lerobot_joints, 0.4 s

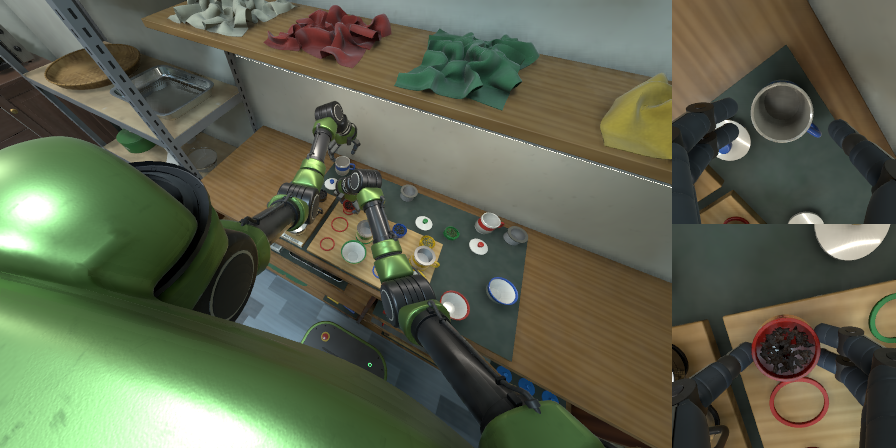R joints -42 36 64 21 -65 131, 575 243 904, 17 -2 -98, -11 -99 0, 46, tips 0 -31 145, 12 32 146, -12 32 146. L joints 16 44 60 29 -73 119, 768 374 955, 11 13 -99, 76 -65 0, 75, tips 0 46 145, 12 -46 147, -12 -46 146. Torso joints 640. Base. Camera 95 36 1630, 45 25 -86, 49 -87 0
{"right_j1.pos": -41.7, "right_j2.pos": 36.2, "right_j3.pos": 64.1, "right_j4.pos": 21.4, "right_j5.pos": -64.6, "right_j6.pos": 131.5, "right_grip.pos": 37, "right_thumb_x.pos": 0.0, "right_thumb_y.pos": -31.4, "right_thumb_z.pos": 144.6, "right_index_x.pos": 11.5, "right_index_y.pos": 32.4, "right_index_z.pos": 146.5, "right_middle_x.pos": -11.5, "right_middle_y.pos": 31.8, "right_middle_z.pos": 146.2, "left_j1.pos": 15.6, "left_j2.pos": 43.5, "left_j3.pos": 59.6, "left_j4.pos": 28.8, "left_j5.pos": -73.2, "left_j6.pos": 119.3, "left_grip.pos": 60, "left_thumb_x.pos": 0.0, "left_thumb_y.pos": 46.5, "left_thumb_z.pos": 145.1, "left_index_x.pos": 11.5, "left_index_y.pos": -45.7, "left_index_z.pos": 146.5, "left_middle_x.pos": -11.5, "left_middle_y.pos": -45.8, "left_middle_z.pos": 146.2, "t1.pos": 640.2, "forward.pos": 0.0, "left.pos": 0.0, "turn_left.pos": 0.0}

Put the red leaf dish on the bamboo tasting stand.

{"right_j1.pos": -41.8, "right_j2.pos": 36.0, "right_j3.pos": 62.4, "right_j4.pos": 21.7, "right_j5.pos": -62.9, "right_j6.pos": 130.8, "right_grip.pos": 25, "right_thumb_x.pos": 0.0, "right_thumb_y.pos": -18.6, "right_thumb_z.pos": 141.6, "right_index_x.pos": 11.5, "right_index_y.pos": 21.5, "right_index_z.pos": 144.6, "right_middle_x.pos": -11.5, "right_middle_y.pos": 22.5, "right_middle_z.pos": 144.6, "left_j1.pos": 14.1, "left_j2.pos": 41.7, "left_j3.pos": 57.9, "left_j4.pos": 22.2, "left_j5.pos": -64.7, "left_j6.pos": 129.7, "left_grip.pos": 60, "left_thumb_x.pos": 0.0, "left_thumb_y.pos": 46.5, "left_thumb_z.pos": 145.1, "left_index_x.pos": 11.5, "left_index_y.pos": -46.1, "left_index_z.pos": 146.5, "left_middle_x.pos": -11.5, "left_middle_y.pos": -46.1, "left_middle_z.pos": 146.2, "t1.pos": 640.2, "forward.pos": 0.0, "left.pos": -0.1, "turn_left.pos": 0.0}
